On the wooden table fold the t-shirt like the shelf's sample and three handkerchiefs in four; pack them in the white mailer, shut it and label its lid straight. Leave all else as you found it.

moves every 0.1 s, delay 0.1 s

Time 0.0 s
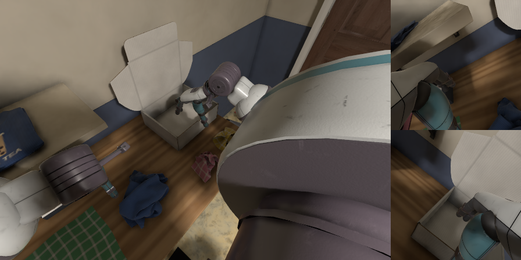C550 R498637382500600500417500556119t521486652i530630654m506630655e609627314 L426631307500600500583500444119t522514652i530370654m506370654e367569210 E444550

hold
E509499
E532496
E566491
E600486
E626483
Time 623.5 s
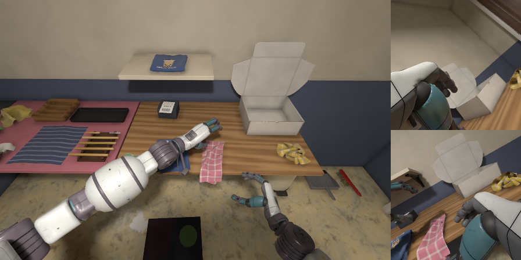C543 R549667343430544556555484582084t521506653i530610655m506610654e629633193 L520642389554561558450578464084t521494653i530390655m506390655e393636271 E500543

R497502499507495495500 L489503484500491483500
R496504499509494493500 L486503480501490483500
R496504499511493492500 L483504476503490484500
R495504500513492491500 L483504474504491486500
R495505501514492491500 L484507472504492488500
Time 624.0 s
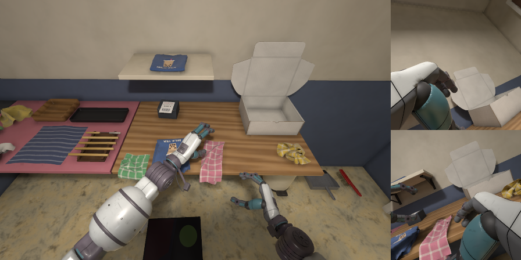C543 R547668342429544555543465583084t521506653i530610655m506610654e618640187 L513641380560544567480589459084t521494653i530390655m506390655e407654241 E500543

R494505502514493491500 L485510472504493490500
R494506502515494491500e429530487 L487516472504495492500
R494505502515494491500e428527494 L489518472504496494500
R493507502515494492500e436522501 L491520472504497495500
R493505503516495492500e453516508 L491518472505498496500
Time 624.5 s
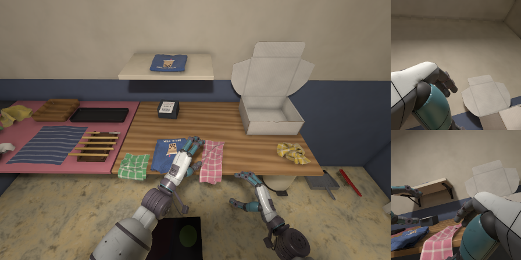C543 R544670343430542557524438575084t521506653i530610655m506610654e585653183 L506647366559530575498593464084t521494653i530390655m506390655e413658219 E500543

R494507503517496492500e467511511 L492521473505498497500
R494506504517497492500e479508514 L492521474505499498500
R493507504517497492500e485507515 L494522478504500499500
R493508504517498493500e489507516 L496526481504502500500
R493508504517499493500e491506517 L499529486504503501500
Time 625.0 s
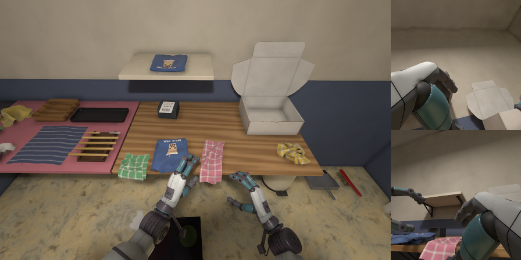C543 R541674345432533565509416553084t521506653i530610655m506610654e572658189 L502657353558521578502596472084t521494653i530390655m506390655e411657209 E500543

R493510504517499493500e494505519 L500531490504503502500
R493513504517499493500e496505521 L502532493504504502500
R493517505517500494500e497505524 L503535495504505502500
R492520506518501496500e498505528 L505537499507504502500
R492521507518501497500e499505533 L507538502510503502500
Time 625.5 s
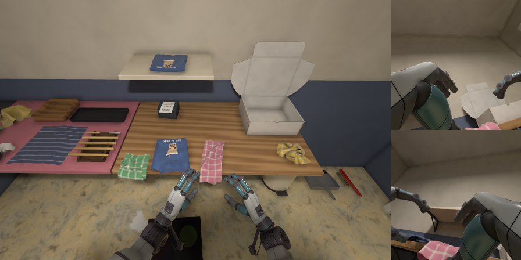C543 R537680348435519573498403523084t521506653i530610655m506610654e569661201 L503674348563516576498598481084t521494653i530390655m506390655e409656215 E500543

R493520506514500498500e500504531 L508533504511502501500
R496515505510500499500e501502525 L506525506509501501500
R497508502505499500500 L503513504505500501500
R499503500 L501505501
L500500499500500500500
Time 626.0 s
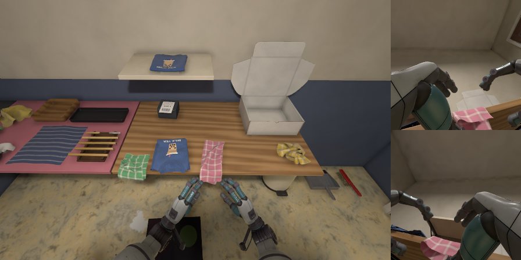C543 R534687350435505576497400504084t521506653i530610655m506610654e569662211 L505686349564505577496600496084t521494653i530390655m506390655e416659224 E500543

hold
hold
hold
hold
R501500501502499499500t500504500i500498500m500496500e507500506
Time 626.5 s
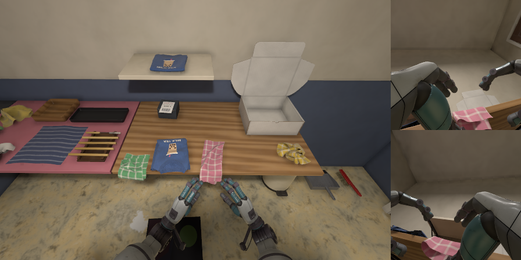C543 R535687350435505576497400504084t521506653i530610655m506610654e569662211 L505686349564505577496600496084t521494653i530390655m506390655e416659224 E500543

R504500502504497499500t500507500i500495500m500493500e516499513
R508500505506494499500t500511500i500491500m500490500e525497523
R509500506507492499500t500511500i500490500m500489500e530495530
R510499507508491499500t500510500i500490500m500489500e530493535
R510500507509491498500t500502500i500496500m500495500e522493536
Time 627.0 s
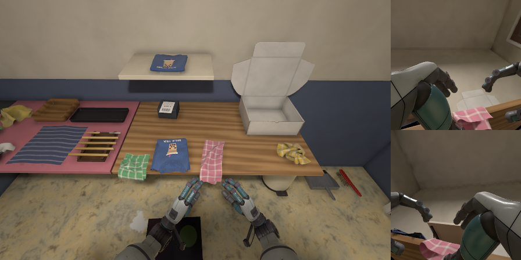C543 R537686351429499570495400494062t521517653i530601655m506599654e581660223 L505686350564505577496600496084t521494653i530390655m506390655e416659224 E500543

R509500507509491498500t500502500i500495500m500496500e514494536 L500500500
R508499508508491498500t500502500i500496500
R506499510508491498500t500503500
R505499513508491498500m500499500
R501499514508491499500t500506499i500495499m500498500
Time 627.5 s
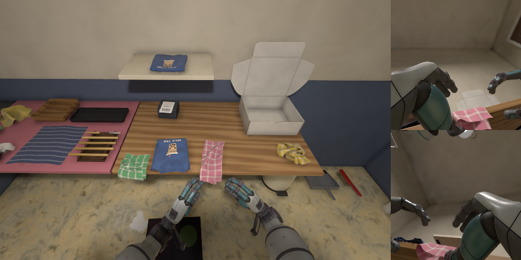C543 R541685355419491558494403477052t521522653i530594655m506593654e586656243 L505686350564505577496600496084t521494653i530390655m506390655e416659224 E500543

R498498516508492499500t500501500i500500499m499500500
R493497514505494499500m500501500
R489496511502497499500i500502500m500501500
R486498505
R485498503
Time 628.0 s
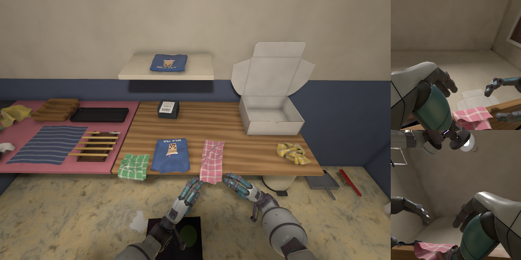C543 R538684361413487548496405468050t521523653i530593654m506593654e583653258 L505686349564505577496600496084t521494653i530390655m506390655e416659224 E500543

R487499501
R490499501
R494500500
hold
hold
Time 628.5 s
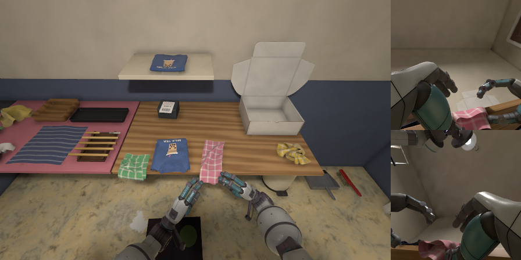C543 R533684362413487548496405468050t521523653i530593654m506593654e581654257 L505686349564505577496600496084t521494653i530390655m506390655e416659224 E500543

hold
hold
R503500500
R505501500
R508501501
R510501501
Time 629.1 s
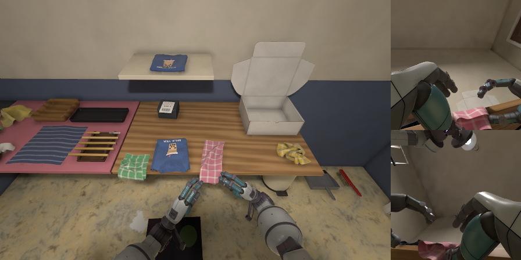C543 R534684362413488548496405468050t521523653i530593654m506593654e582653258 L505686349564505577496600496084t521494653i530390655m506390655e416659224 E500543

R510502502
R508503504
R505503507
R503503507
R498502507500500499500
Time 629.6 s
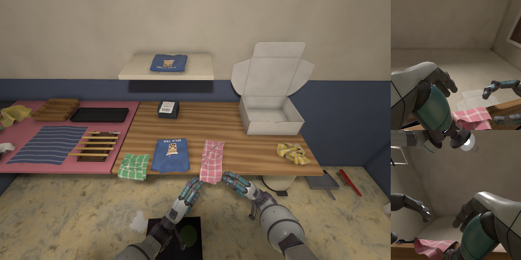C543 R538685364413487548496405468050t521523653i530593654m506593654e582651263 L505686349564505577496600496084t521494653i530390655m506390655e416659224 E500543

R493501505
R490500503
R490500501
R492499500
R494500499
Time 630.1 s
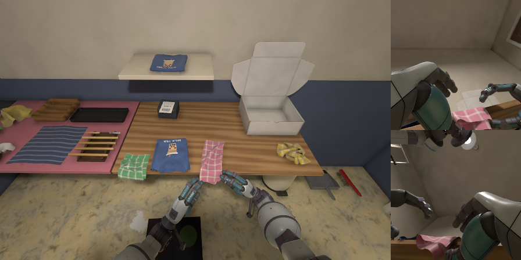C543 R535685366413488548495405468050t521523653i530593654m506593654e581651264 L505686349564505577496600496084t521494653i530390655m506390655e416659224 E500543

R497500499
hold
R500500500
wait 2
R499499499
R498498498
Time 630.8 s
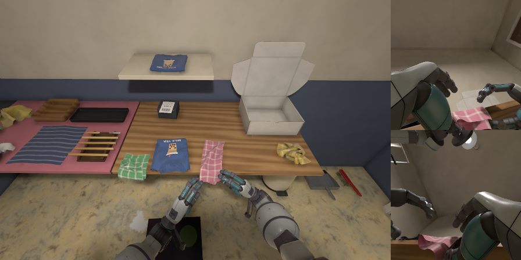C543 R533685365413488548495405468050t521523653i530593654m506593654e580652263 L505686349564505577496600496084t521494653i530390655m506390655e416659224 E500543

R497497496
R496495495500500501500
R496494494
R497494494
R499494494
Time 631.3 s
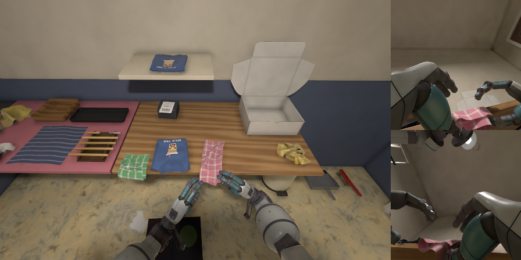C543 R532683363413488548496405468050t521523653i530593654m506593654e580653259 L505686349564505577496600496084t521494653i530390655m506390655e416659224 E500543

R499494495498501500500
R498494494496503501500
R497493494494504502500
R497491495493505502500
R497491496493506501500
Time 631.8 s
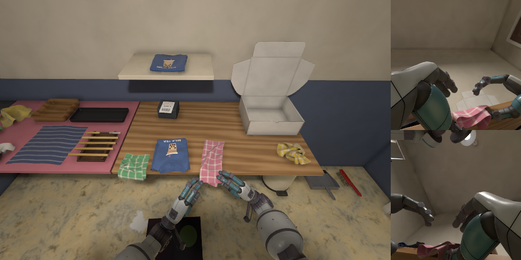C543 R531680361415490552496404473050t521523653i530593654m506593654e582656249 L505686349564505577496600496084t521494653i530390655m506390655e416658224 E500543

R497492496493506501500
R498492497493506502500
R499492498494505502500
R499494498496503502500
hold
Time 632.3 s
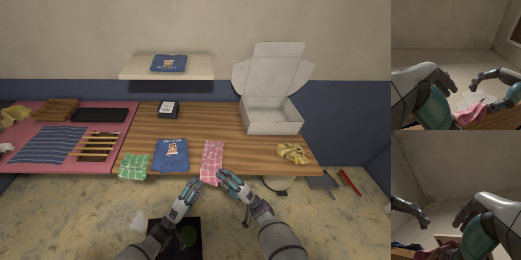C543 R530675359421495561496401487050t521523653i530593654m506593654e583659233 L505686350564505577496600496084t521494653i530390655m506390655e416659225 E500543

hold
R500500500500501500500
hold
hold
R500500500
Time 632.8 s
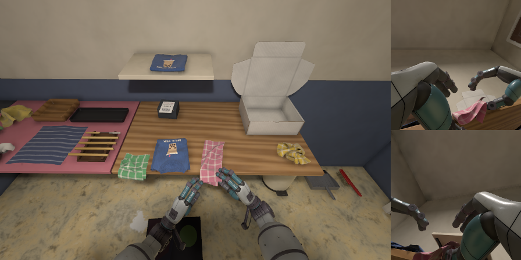C543 R530675359422496562496401488050t521523653i530593654m506593654e582659232 L505686349564505577496600496084t521494653i530390655m506390655e416659224 E500543

hold
hold
R501500500
R503500500
R504500500
R504499500
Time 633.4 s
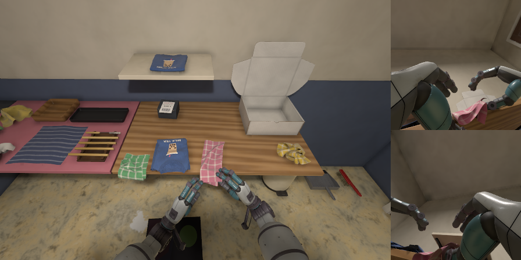C543 R530675359422495562496401488050t521523653i530593654m506593654e583659232 L505686349564505577496600496084t521494653i530390655m506390655e416659224 E500543

R504499500
R504499500
R504500500
R504500500
hold
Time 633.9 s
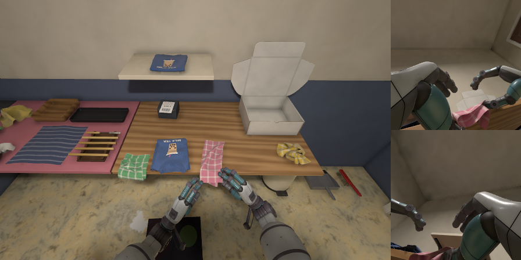C543 R532675359422495562496401488050t521523653i530593654m506593654e584659232 L505686349564505577496600496084t521494653i530390655m506390655e416659224 E500543

hold
R500500500
hold
hold
hold
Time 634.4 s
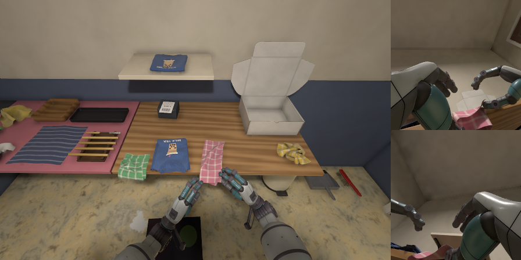C543 R533675359422495562496401488050t521523653i530593654m506593654e584659232 L505686349564505577496600496084t521494653i530390655m506390655e416659224 E500543

hold
hold
hold
R499501500
R499502500500499499500
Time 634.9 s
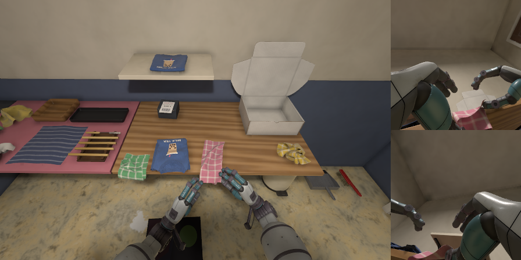C543 R533675359422495562496401488050t521523653i530593654m506593654e584659232 L505686349564505577496600496084t521494653i530390655m506390655e416659224 E500543

R497503500
R497503501
R495502500
R495501500
R495501500
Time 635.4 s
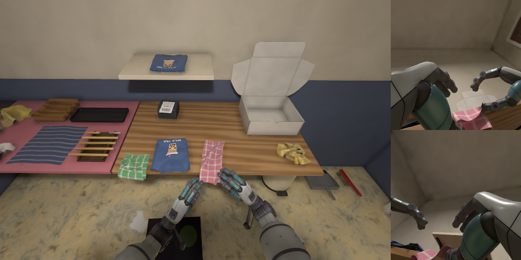C543 R531676359421496561496401488050t521523653i530593654m506593654e583659233 L505686349564505577496600496084t521494653i530390655m506390655e416659224 E500543

R495500500e493502499
R495500500e493501499
R496500500e496501499
hold
hold
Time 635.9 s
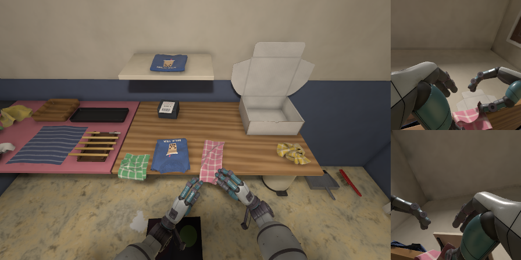C543 R529676359421496561496401488050t521523653i530593654m506593654e581659233 L505686350564505577496600496084t521494653i530390655m506390655e416659224 E500543

hold
hold
R500501500
R500503501
R500504502
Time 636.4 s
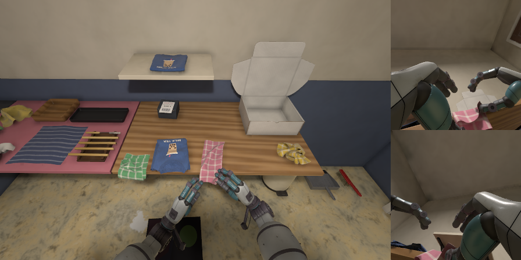C543 R529677359421496561496401488050t521523653i530593654m506593654e581659233 L505686349564505577496600496084t521494653i530390655m506390655e416659224 E500543

R500505502500501501500
R500505503
R500506503
R500505503
R500505503
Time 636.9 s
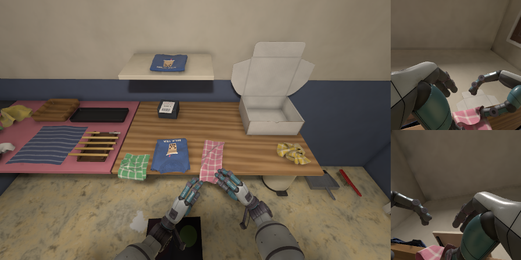C543 R529679361422495562497401488050t521523653i530593654m506593654e580659235 L505686349564505577496600496084t521494653i530390655m506390655e416659224 E500543

R500504504
R500505504
R500504503
R500502503
hold
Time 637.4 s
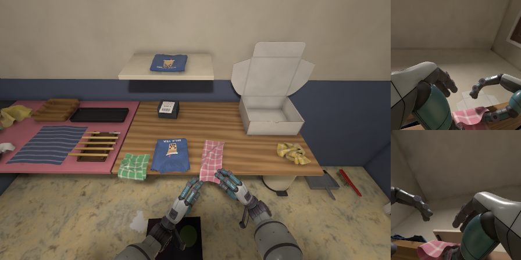C543 R529681362422495562497401488050t521523653i530593654m506593654e579659238 L505686349564505577496600496084t521494653i530390655m506390655e416659224 E500543

hold
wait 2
R500501499t500504500i500497500m500497500
Rt500506500i500496500m500495500
R500501498i500496500m500495500
R500501498t500505500i500496500m500495500
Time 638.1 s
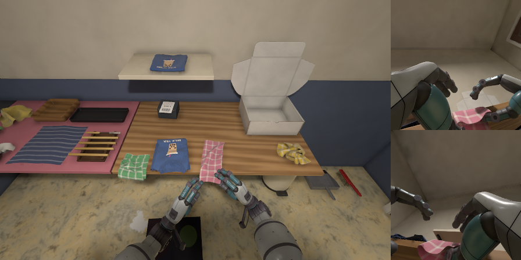C543 R529682362422495562496401488043t521527653i530590654m506590654e579659238 L505686349564505577496600496084t521494653i530390655m506390655e416659224 E500543

R500501498t500504500i500496500m500495500
Rt500504500i500496500m500495500
R500500499t500504500i500496500m500495500
R500501498t500505500i500496500m500495500
Rt500505500i500496500m500495500
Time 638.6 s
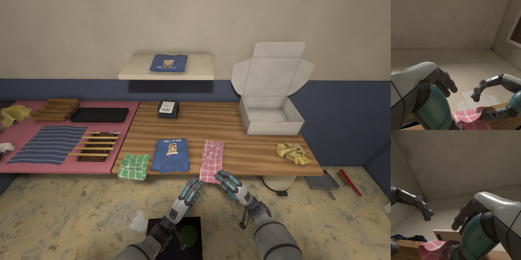C543 R529682361422495562496401488030t521533653i530584654m506583654e579659237 L505686349564505577496600496084t521494653i530390655m506390655e416659224 E500543

R501501498t500505500i500496500m500495500
Rt500505500i500496500m500495500
R500501498t500505500i500496500m500495500
Rt500505500i500496500m500495500
R500501498t500505500i500496500m500495500
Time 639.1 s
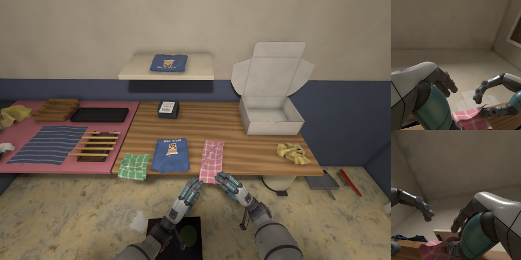C543 R529682360422495562496401488016t522540654i530578654m506575655e579659237 L505686349564505577496600496084t521494653i530390655m506390655e416659224 E500543

Rt500505500i500496500m500495500
R501501498t500505500i500496500m500495500
Rt500505500i500496500m500495500
Rt499505500i500496500m500495500
Rt499505500i500496500m500495500
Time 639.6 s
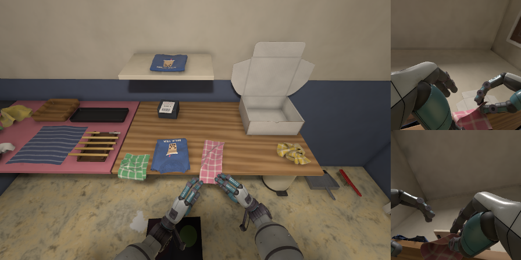C543 R529683360422495562496401488002t522547654i530572654m506567655e579659236 L505686349564505577496600496084t521494653i530390655m506390655e416659224 E500543

Rt500505500i500495500m500495500
Rt500507499i500495500m500495499
Rt500506499i500494500m500495499
Rt500503499i500493500
Ri500492499m500497499
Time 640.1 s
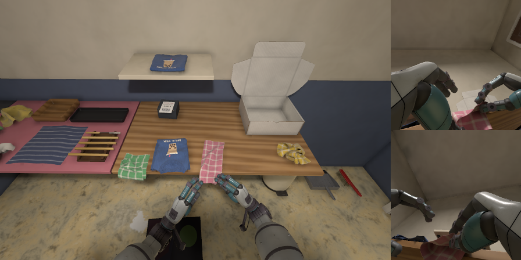C543 R529683360422495562496401488000t521548655i530569656m505564656e579659236 L505686349564505577496600496084t521494653i530390655m506390655e416659224 E500543

Rt500509497i499494498m500496498
Rt501515496i499493497m501495498
Rt502521494i499490496m501493497
Rt502522493i500491496
Rt502522493i500491496
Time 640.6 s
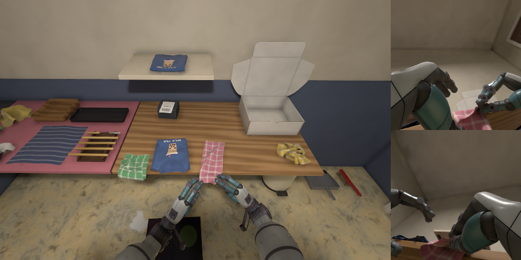C543 R529683360422495562496401488000t521547655i530563655m506563656e579659236 L505686349564505577496600496084t521494653i530390655m506390655e416659224 E500543

Ri499491496
Rm501493496
Rt503522493
Le490496508
Le482493516
L500499501e479491520
Le480492520
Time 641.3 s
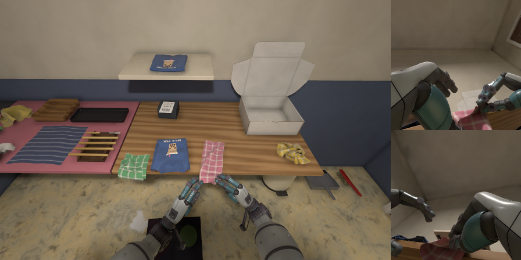C543 R529683360422495562496401488000t520548655i530562655m506563656e579659237 L505686350564505577496600496084t521494653i530390655m506390655e410656230 E500543

Le481491521
Li500501500m500501500e482491520
R501496500498500499500 L500498499498500498500t500496500i500504500m500505500e487493512
R503493500495501499500 L499497498495499496500t500492500i500508500m500508500
R506486500492501500500 L498493497492498494500t500489500i500510500m500510500
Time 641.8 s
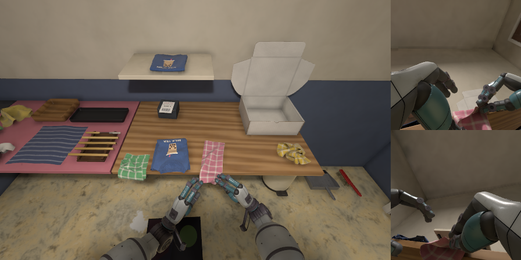C543 R530681360422498562495400491000t520548655i530562655m506563656e581659233 L505685349564506577499600492077t521491653i530394655m506394655e403653236 E500543

R509482500490502500500 L498491495489498492500t500489500i500511500m500511500
R510479501488502500500 L497490494487498491500t500490500i500511500m500511500
R509479500488502500500 L497490495487497491500t500491500i500505500m500506500
R510478501488502500500 L498490496488497491500t500493500i500505500m500505500
R510477502487503500500 L499490496488497490500t500498500i500503500m500503500
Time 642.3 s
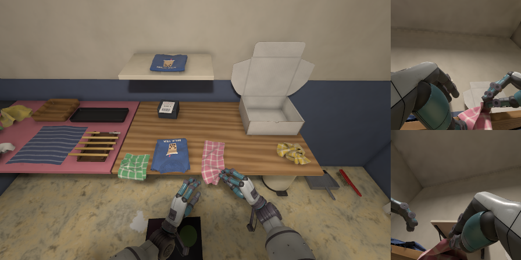C543 R535672360424512563495401512000t520548655i529562655m506563656e590658221 L504681347562514577515595471050t521477653i530407655m506407655e402654225 E500543

R511473503486503500500 L499490497489497490500t500502500i500501500m500501500
R511471502485502500500 L500491497489498491500t500497499i500503499m500502499
R512468503485502500500 L500491499490498491500t500499500i500501500m500501500
R513467504484502499500 L501491499490499490500m500501500
R513467505484502499500 L501492500490499490500t501495500i500503500m500502500
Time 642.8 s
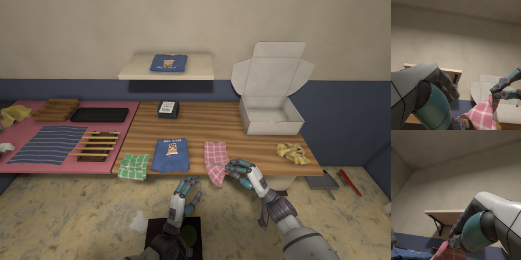C543 R540657362426530560495408539000t520548655i529562655m506563656e608650214 L504676346563518576532583454045t521475653i530410655m506410655e404655215 E500543

R512467505484503499500 L501491500490498491500t500499500i501500500m500500499
R511467505485503499500 L502491500490498491500i500499500m500499500
R509466506485502499500 L503491501490499490500i500498500m500499500e512503484
R507467507484502498500 L502492502490499489500e513503486
R504467508484503497500 L502492502490499489500e516503484
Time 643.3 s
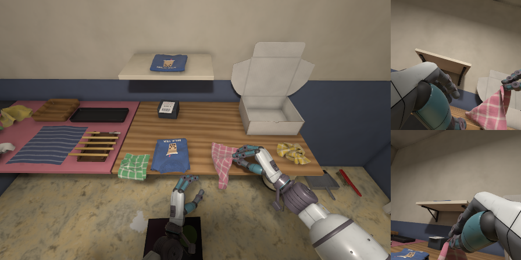C543 R545640365429548552495423564000t520548655i529562655m506563656e636631221 L505671347565521573546566440044t521474653i530410654m506410654e410656207 E500543

R502468508485503497500 L503491502490499489500e520504482
R501468508485503497500 L503491502490499489500e523504481
R501470507486503497500 L504492502490499490500e526504481
R502471507487503497500e529440535 L503492503491499491500e529504481
R501474506488502497500e520450529 L503493502491499491500
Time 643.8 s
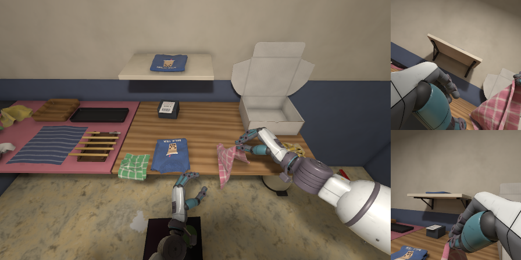C543 R546625368434563541496443582000t520548655i529562655m506563656e659598240 L507667348568521570557544431044t521474653i530410654m506410654e422658198 E500543

R499473506491501498500e514458526 L503492502491499489500e537503479
R499471506493501498500e510463522 L504491502491499488500e532502485
R497472506494501498500e507470519 L504491503490499488500e517501494
R496471507496501498500e504475517 L504489504490499488500e496501507
R495473507496501498500 L504490504490499487500e480501516
